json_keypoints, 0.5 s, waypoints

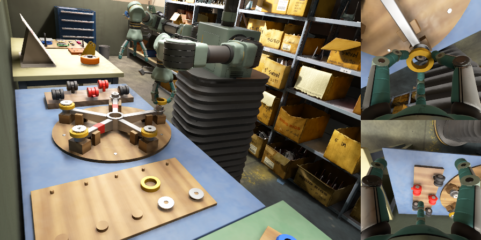R 364 -361 221, 0 0 -100, 29 96 0, 142, tips 0 -82 147, 71 41 147, -71 41 147. L 338 49 124, 0 0 -100, 14 -99 0, 53, tips 0 33 146, 30 -18 146, -31 -18 146. Base. Camera 710 1035 523, -40 -81 -42, -91 39 12
{"right": {"points": [364.6, -361.1, 340.8, 340.8, -438.5, 220.7, 388.2, -283.5, 220.8], "thumb": [0.0, -81.8, 146.7], "index": [70.7, 40.8, 146.7], "middle": [-70.7, 40.8, 146.7]}, "left": {"points": [338.9, 48.8, 243.9, 343.6, 13.0, 123.8, 333.4, 85.5, 124.0], "thumb": [0.0, 32.8, 146.2], "index": [30.0, -18.3, 146.0], "middle": [-31.2, -17.6, 146.3]}, "base": [0.0, 0.0, 0.000]}

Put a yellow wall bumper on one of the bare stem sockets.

{"right": {"points": [364.5, -360.3, 341.1, 340.7, -437.8, 221.1, 388.2, -282.8, 221.1]}, "left": {"points": [338.9, 49.2, 239.1, 342.6, 20.0, 119.2, 334.5, 77.9, 119.1], "thumb": [0.0, 13.0, 138.8], "index": [7.0, -4.3, 136.0], "middle": [-6.7, -2.2, 135.3]}}
